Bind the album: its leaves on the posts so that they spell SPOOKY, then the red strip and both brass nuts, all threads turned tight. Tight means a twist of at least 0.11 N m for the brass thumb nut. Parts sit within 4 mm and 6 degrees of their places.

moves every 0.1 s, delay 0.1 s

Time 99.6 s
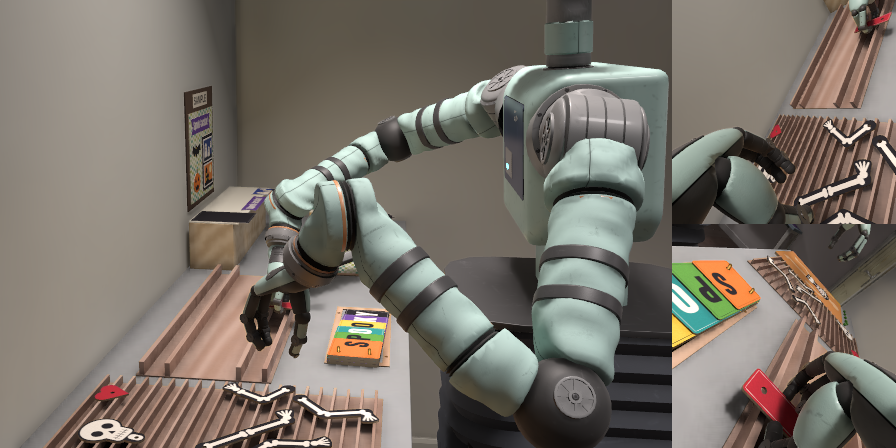C515 R480622560500600500482500402013t514520590i515556592m505536558e534552626 L487594456500600500584499446032t513483604i520438605m506438605e558588409

R517483481502499497500 L515513534500505500500e503513518
R527493469503498495500 L515513534501506500500e503513519
R532497463504498494500 L515513534501506500500e503513520
R534498461504498494500 L515512534500505500500e504512521
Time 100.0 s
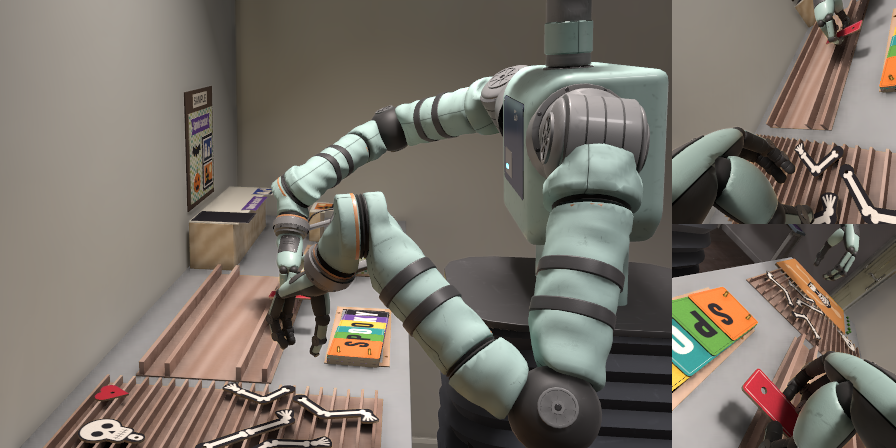C515 R487615552504600503483504402013t514520590i515556592m505536558e531547626 L493600471500600500579499439032t513483604i520438605m506438605e559594417

R534499461504498494500 L514512534500505500500e504511521
R533500462504499494500i500496498m500501499 L514512532501505500500
R530504466503499495500t499501500 L511509524501504500500
R527508470502499497500 L507505516
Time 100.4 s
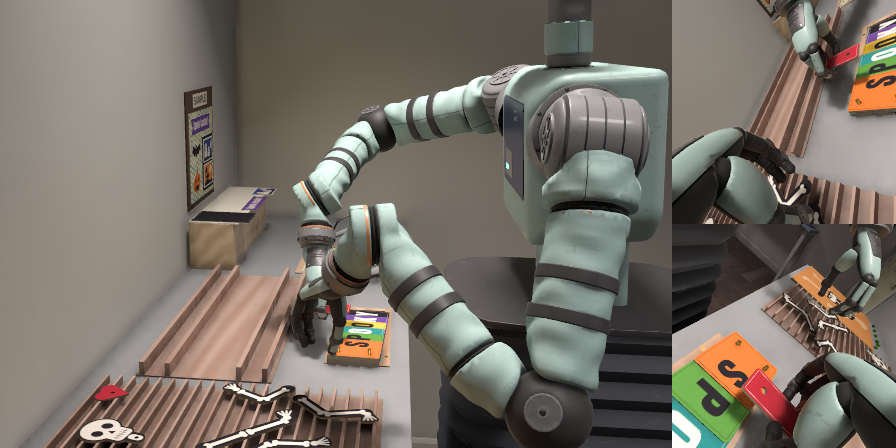C515 R502615535513599510486512402013t514520590i515556592m505537557e524546618 L499606487500600500574500433032t513483604i520438605m506438605e561598426

R520509478 L504502508500501500500
R512508487
R507504494
hold
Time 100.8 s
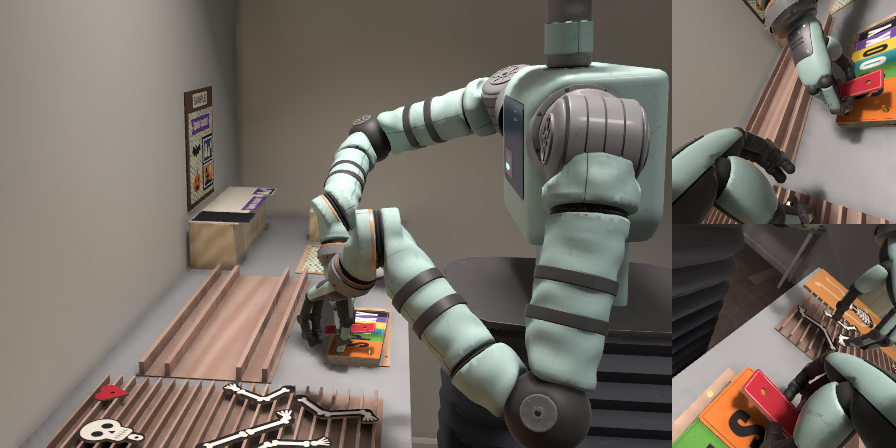C515 R510620525515598512487514402014t513520591i514555592m505537557e521551610 L501608491500600500573500432032t513483604i520438605m506438605e562599429

R501499500
hold
hold
hold
R502500498498500502500
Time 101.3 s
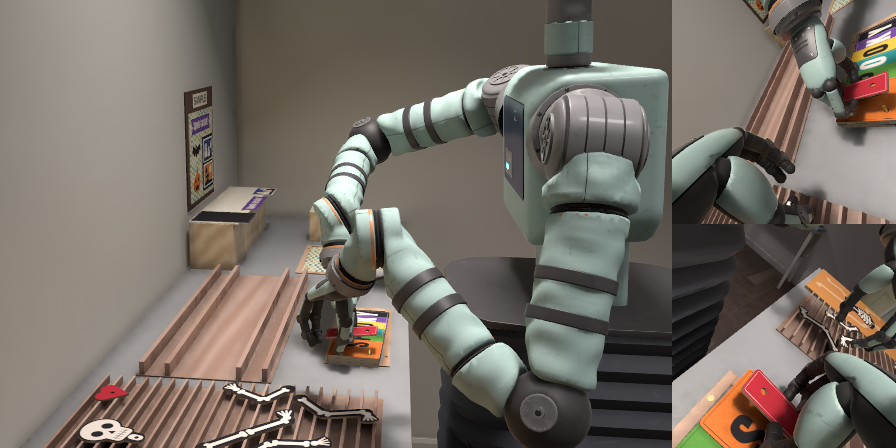C515 R511620525515598512487514402014t513520591i514555592m505537557e521551610 L501608491500600500573500432032t513483604i520438605m506438605e562599429

R502501496496500505500
R503503494494501508500
R503504493493501510500
R503504494493501509500
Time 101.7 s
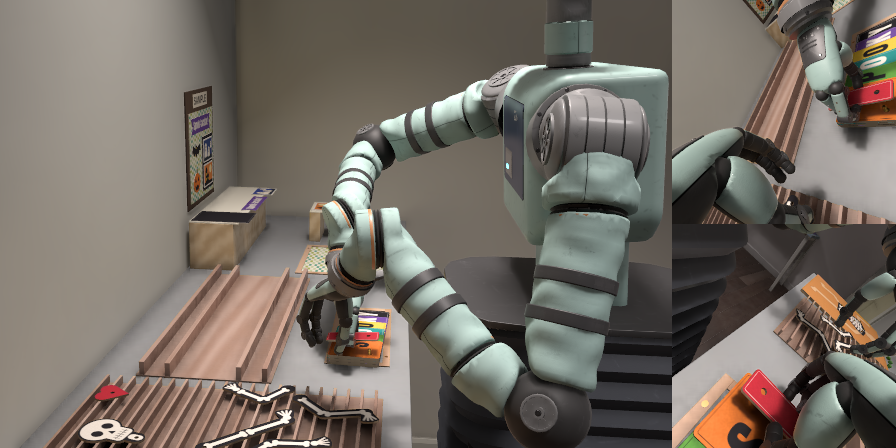C515 R511622523506600505486506401014t513520591i514555592m505537557e523555612 L501608491500600500573500432032t513483604i520438605m506438605e562599429

R503504495495501506500
R501503497
R501502499
R501502500
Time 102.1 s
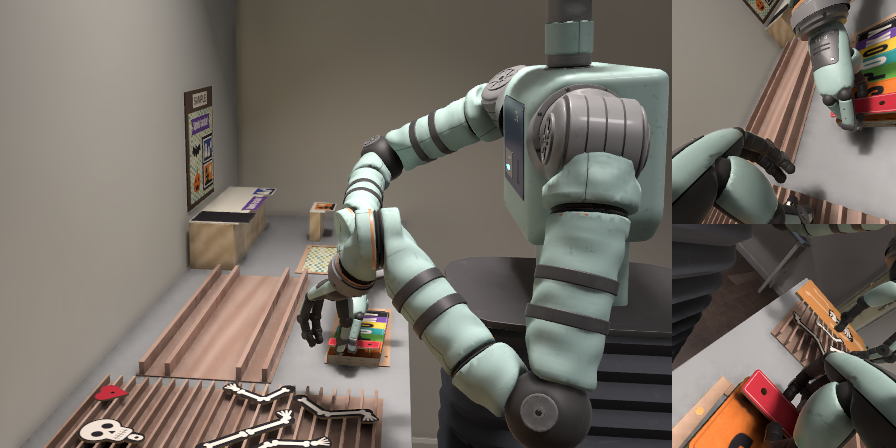C515 R511624521499600499485499401014t513520591i514555592m505537557e527561613 L501608491500600500573500432032t513483604i520438605m506438605e562599429

R501502500
R501502500
R501502500
hold
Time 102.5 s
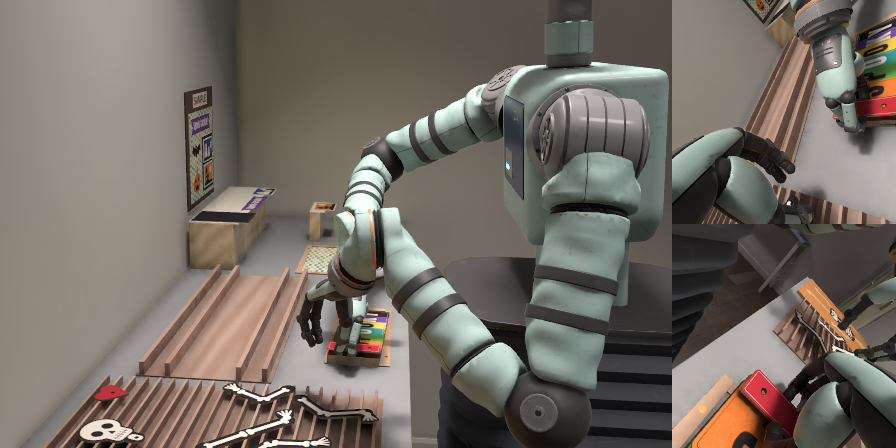C515 R511625521500600499484499401014t513520591i514555592m505537557e527561613 L501608491500600500573500432032t513483604i520438605m506438605e562599429

hold
hold
R501500500
R501501500
hold
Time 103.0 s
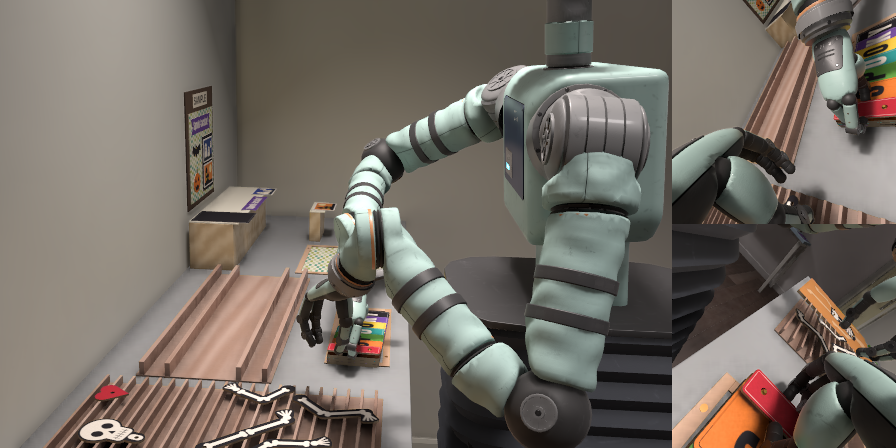C515 R511626521500600499484499401014t513520591i514555592m505537557e527562613 L501608491500600500573500432032t513483604i520438605m506438605e562599429

hold
Ri501497499
Rt500501500i500499500
Rt500499500i500501500
Rt500498500i500501500
Rt500497500i500501499
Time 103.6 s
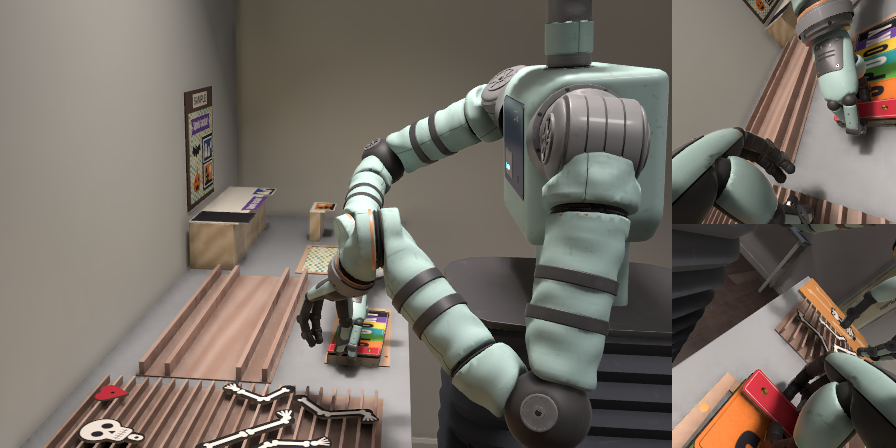C515 R511626521499600500484499401015t513519591i514557592m505537557e528562613 L501608491500600500573500432032t513483604i520438605m506438605e562599429

Rt500497500i500502499
Rt499494501i499507500m500500501
Rt498492500i499508500m500500503
Rt498493500m500499504
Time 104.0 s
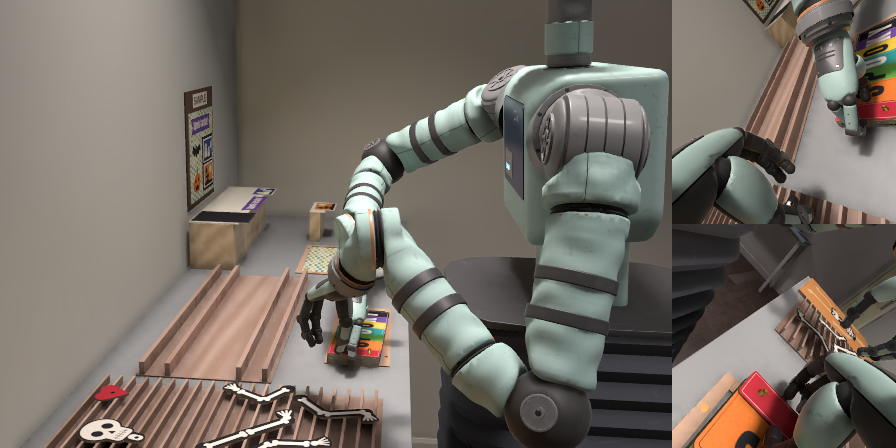C515 R511626521499600500484499401022t513515591i514561592m505537557e528562613 L501608491500600500573500432032t513483604i520438605m506438605e562599429

Rt499495500m500499504
Rt501497500
Rt502498499
hold
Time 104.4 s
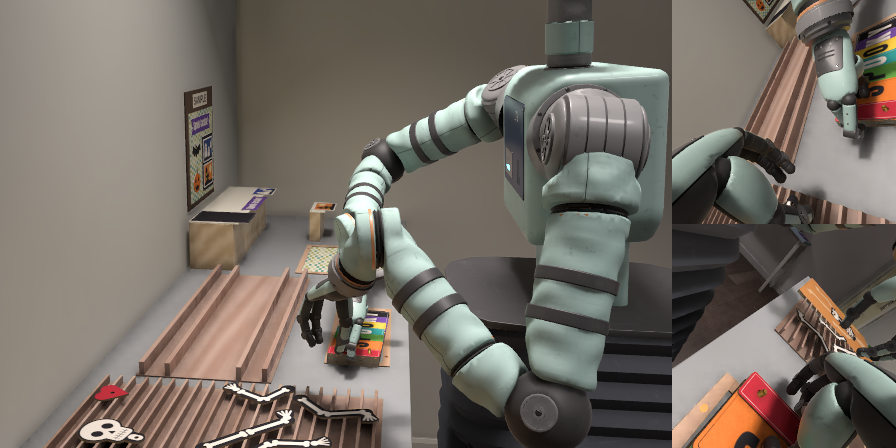C515 R511626521499600500484500401028t511510591i513566591m505536562e527562613 L501608491500600500573500432032t513483604i520438605m506438605e562599429

Rt502499499
Rt502500499
hold
R501495500t502500499
R501489500
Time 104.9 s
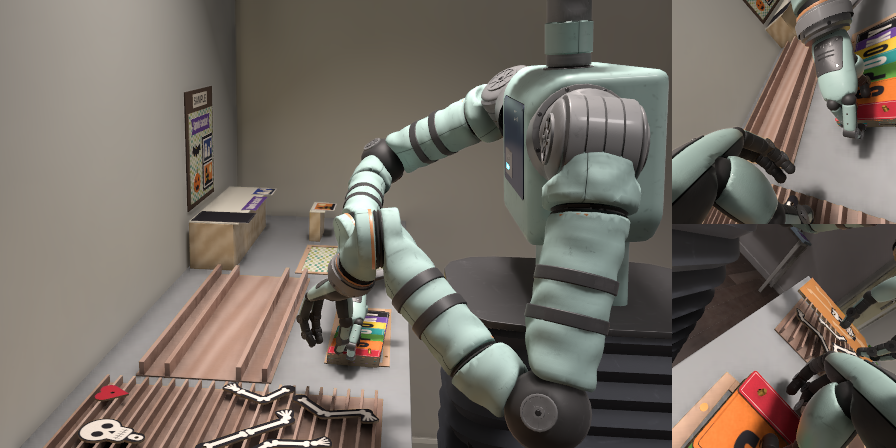C515 R511626521499600500485500401028t513510591i513566591m505536562e527562613 L501608491500600500573500432032t513483604i520438605m506438605e562599429

R501480500t501502500
R501473500t500503500
R501475500t499502500
R502480500
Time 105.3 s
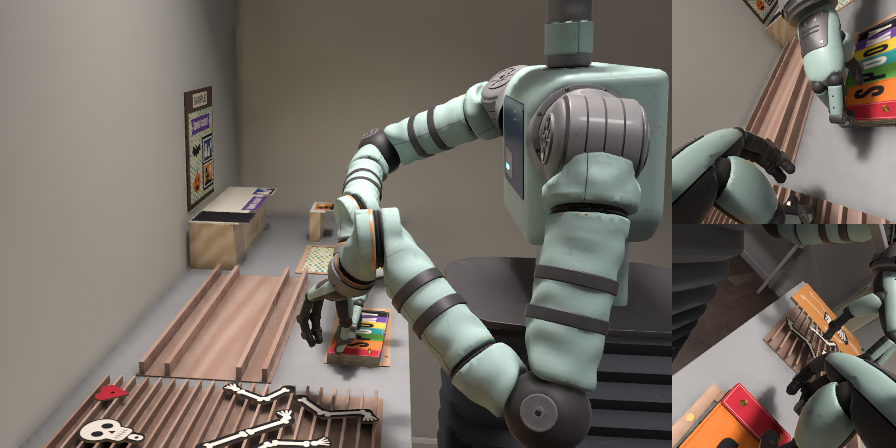C515 R511616521499600499484499401025t514513591i513566591m505536562e525556614 L501608491500600500573500432032t513483604i520438605m506438605e562599429

R501488500
hold
hold
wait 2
Ri500500501
